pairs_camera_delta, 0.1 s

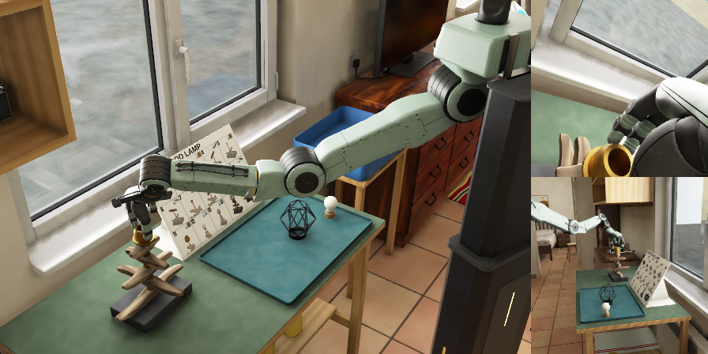R -322 135 1552, 0 85 52, -46 -46 75, 40, tips 17 26 149, 32 85 150, 9 85 150, -14 52 68. Base. Camera 1196, 0 -85 -53

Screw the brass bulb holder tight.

position x=+0 y=+0 z=+0 rotation rx=+0.0 ry=+0.3 rz=+0.2 grip=+2 thumb thumb_x=+1 thumb_y=-1 thumb_z=+0 index index_x=-1 index_y=+1 index_z=+0 middle middle_x=+0 middle_y=+2 middle_z=+0 ring ring_x=+0 ring_y=+0 ring_z=+0 | base forward=+0 left=+0 turn_left=+0.0
